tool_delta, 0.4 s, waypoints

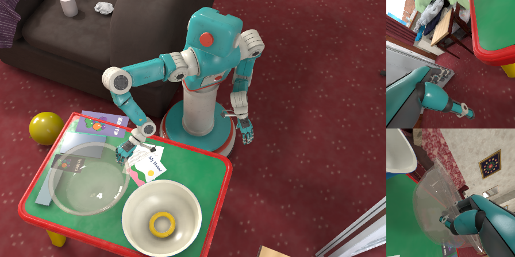R -228 1279 626, -34 89 -29, -59 -44 -67, 0, tips 12 25 81, 14 34 83, 3 31 81, -8 28 80, -17 30 72. L 227 1342 786, 0 100 0, -39 0 92, 63, tips 10 8 81, 14 -69 82, 3 -70 83, -8 -70 80, -19 -69 68. Camera 1838, 2 85 52, 100 -2 0

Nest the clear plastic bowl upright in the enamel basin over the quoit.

R496532436500500500500t500522488i499488494m500497498r501499499l499500500 L500500500500500500500
